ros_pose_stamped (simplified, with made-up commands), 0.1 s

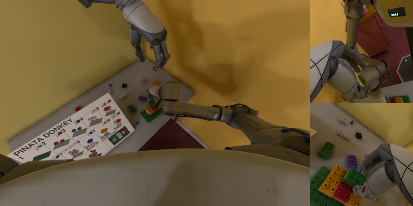R 482 -22 108, 0 0 -100, 82 57 0, 25, tips 15 30 134, 26 71 135, 7 71 135, -11 47 60. L 420 -8 463, 0 0 -100, 57 82 0, 42, tips 14 -22 134, 26 -80 135, 7 -80 135, -11 -43 71. Base. Camera 122 -5 712, 49 -4 -87, -7 -100 0
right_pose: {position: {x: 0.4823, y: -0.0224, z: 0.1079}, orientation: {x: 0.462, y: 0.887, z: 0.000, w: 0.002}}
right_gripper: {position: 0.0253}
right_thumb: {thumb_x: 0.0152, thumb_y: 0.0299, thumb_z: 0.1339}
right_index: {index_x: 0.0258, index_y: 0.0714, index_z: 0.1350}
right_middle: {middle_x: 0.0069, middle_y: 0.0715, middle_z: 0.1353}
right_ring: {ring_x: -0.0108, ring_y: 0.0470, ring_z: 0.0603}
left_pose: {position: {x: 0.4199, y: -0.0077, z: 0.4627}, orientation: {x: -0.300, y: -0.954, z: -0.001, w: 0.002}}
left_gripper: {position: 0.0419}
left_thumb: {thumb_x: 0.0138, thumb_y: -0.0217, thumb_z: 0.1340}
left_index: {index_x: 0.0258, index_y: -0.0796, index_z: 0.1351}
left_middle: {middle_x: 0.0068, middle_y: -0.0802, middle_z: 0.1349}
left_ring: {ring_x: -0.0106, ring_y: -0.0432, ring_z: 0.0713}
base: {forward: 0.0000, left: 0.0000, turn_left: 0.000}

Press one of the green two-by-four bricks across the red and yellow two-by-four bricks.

right_pose: {position: {x: 0.4823, y: -0.0226, z: 0.1061}, orientation: {x: 0.462, y: 0.887, z: 0.000, w: 0.002}}
right_gripper: {position: 0.0106}
right_thumb: {thumb_x: 0.0142, thumb_y: 0.0444, thumb_z: 0.1294}
right_index: {index_x: 0.0248, index_y: 0.0638, index_z: 0.1325}
right_middle: {middle_x: 0.0069, middle_y: 0.0639, middle_z: 0.1323}
right_ring: {ring_x: -0.0108, ring_y: 0.0471, ring_z: 0.0603}
left_pose: {position: {x: 0.4201, y: -0.0076, z: 0.4627}, orientation: {x: -0.300, y: -0.954, z: -0.001, w: 0.002}}
left_gripper: {position: 0.0423}
left_thumb: {thumb_x: 0.0135, thumb_y: -0.0213, thumb_z: 0.1342}
left_index: {index_x: 0.0257, index_y: -0.0800, index_z: 0.1351}
left_middle: {middle_x: 0.0068, middle_y: -0.0805, middle_z: 0.1348}
left_ring: {ring_x: -0.0106, ring_y: -0.0432, ring_z: 0.0714}
base: {forward: 0.0000, left: -0.0001, turn_left: -0.001}
